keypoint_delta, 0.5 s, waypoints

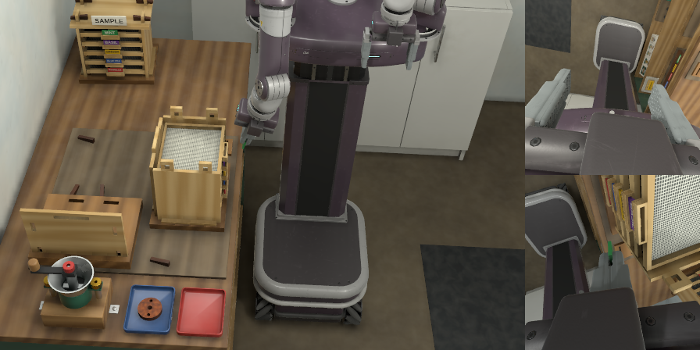R 3 1236 1308, -25 94 24, -96 -26 3, 3. L 328 1044 1374, 0 100 0, -100 0 3, 94. Base. Camera 1457, 3 72 69, 100 -3 0

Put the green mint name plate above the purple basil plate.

R461498477485495503494496503 L499500499 B500500500
